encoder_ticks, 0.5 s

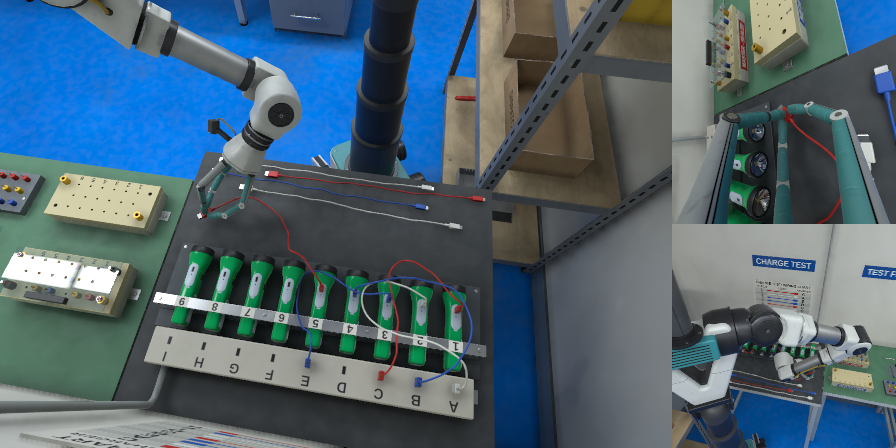R joints -16 72 -56 124 -3 -95 -25, 208 -538 846, 12 -71 -69, -11 68 -72, 7, tips 0 -4 198, 13 5 199, -11 4 199. Torso joints 518. Base. Camera 668 -429 1594, -39 16 -91, 40 92 0
1865,2870,1406,3456,2019,972,1763,7,0,-4,198,13,5,199,-11,4,199,518,0,0,2048

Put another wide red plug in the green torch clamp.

1832,2950,1343,3417,1802,1164,1690,0,0,-2,197,2,2,196,0,2,196,518,0,0,2048
